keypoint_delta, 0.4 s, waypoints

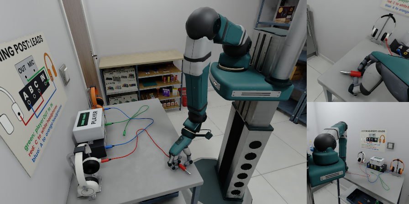R 96 593 433, 12 93 -36, -95 1 -31, 16, tips 17 24 106, 17 67 108, 7 44 74. Base. Camera 594, -2 51 86, 100 4 0

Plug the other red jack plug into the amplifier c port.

R501503500491499497508499502t500506500i500492500m500500499 B500500500
